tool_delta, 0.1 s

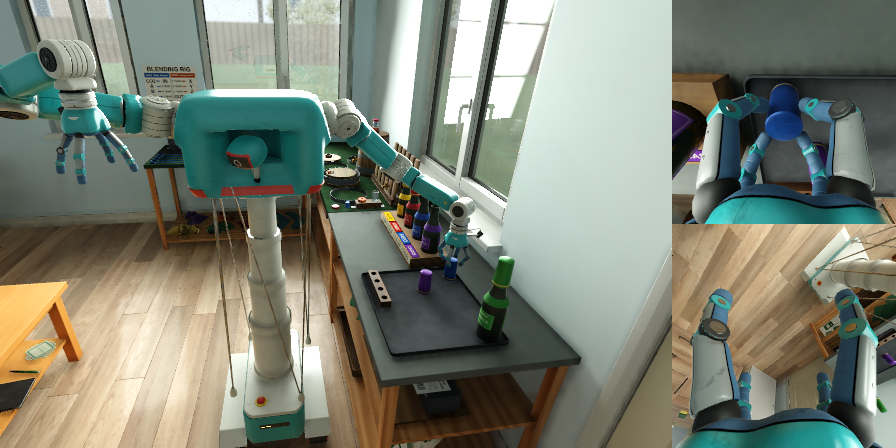R -511 245 759, 0 100 0, 99 0 15, 126, tips 0 -73 123, 72 0 123, 0 72 123, -72 0 123. L 446 712 1160, -1 100 2, 81 1 -59, 47, tips 0 30 122, 30 0 122, 0 -30 122, -29 0 122. Base. Camera 793, 1 44 90, 100 -2 0

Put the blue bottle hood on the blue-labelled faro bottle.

R500500500t500500500i500500500m500500500r500500500 L500499507500500500499t500501501i501500501m500499501r498500501 B500500500
